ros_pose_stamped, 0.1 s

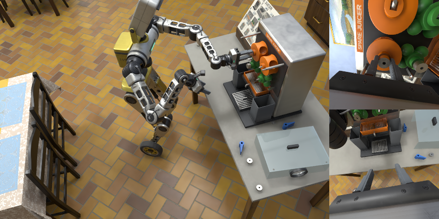R 480 -214 337, 54 36 -76, 56 -83 0, 60. L 693 47 386, 87 49 0, -3 6 -100, 30. Base. Camera 669 -1230 1538, -25 55 -80, 96 26 -12
right_pose: {position: {x: 0.4801, y: -0.2142, z: 0.3366}, orientation: {x: -0.898, y: -0.275, z: -0.329, w: 0.101}}
right_gripper: {position: 0.0601}
left_pose: {position: {x: 0.6927, y: 0.0470, z: 0.3859}, orientation: {x: -0.595, y: 0.379, z: -0.338, w: 0.623}}
left_gripper: {position: 0.0304}
base: {forward: 0.0000, left: 0.0000, turn_left: 0.000}

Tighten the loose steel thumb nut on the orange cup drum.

right_pose: {position: {x: 0.4802, y: -0.2139, z: 0.3366}, orientation: {x: -0.898, y: -0.275, z: -0.329, w: 0.100}}
left_pose: {position: {x: 0.6926, y: 0.0479, z: 0.3851}, orientation: {x: -0.488, y: 0.511, z: -0.174, w: 0.686}}
left_gripper: {position: 0.0000}
